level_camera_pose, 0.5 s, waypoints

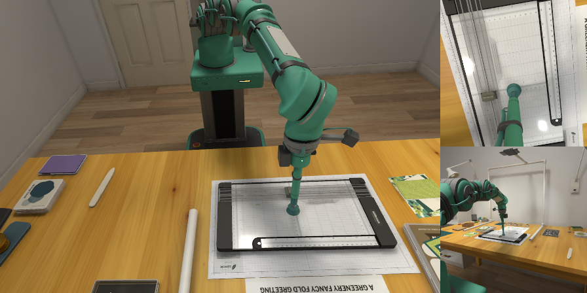R 138 564 414, 1 100 -4, -2 -4 -100, 0. Camera 577, -5 64 77, 100 8 0
R534641353501600496498496400000

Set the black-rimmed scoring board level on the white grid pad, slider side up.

R535642353501600496499496400000
